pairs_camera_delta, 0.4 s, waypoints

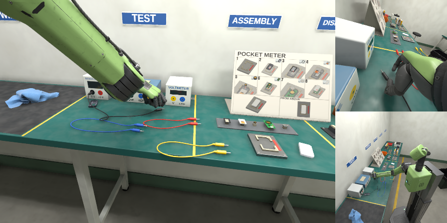R -54 -24 819, 13 75 64, 90 18 -40, 16, tips 17 25 106, 17 69 108, 6 43 74, -10 40 66. Base. Camera 367, 3 -90 -44

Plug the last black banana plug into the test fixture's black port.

position x=+13 y=+26 z=+25 rotation rx=+2.6 ry=-8.1 rz=-2.7 grip=-1 thumb thumb_x=+0 thumb_y=+0 thumb_z=+0 index index_x=+0 index_y=+0 index_z=+0 middle middle_x=+0 middle_y=+0 middle_z=+0 ring ring_x=+0 ring_y=+0 ring_z=+0 | base forward=+0 left=+0 turn_left=+0.0
